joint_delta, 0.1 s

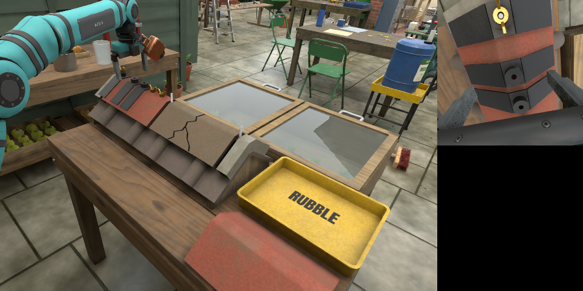R joints -25 28 59 0 88 117, 866 370 230, 8 4 -100, 100 -5 8, 110. Base. Camera 216 -544 618, 68 49 -55, 62 -78 6

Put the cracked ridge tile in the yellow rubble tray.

R515401643505340469500 B500500500
